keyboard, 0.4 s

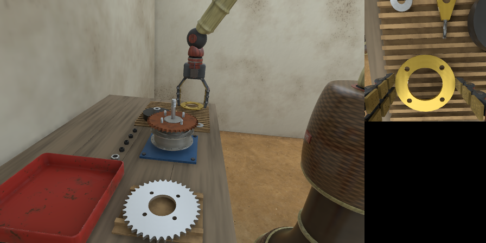R 63 303 901, 1 100 -1, -100 1 9, 105. Camera 356, 2 40 92, 100 -6 0

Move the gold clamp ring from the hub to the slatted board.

> f20 w1 x8
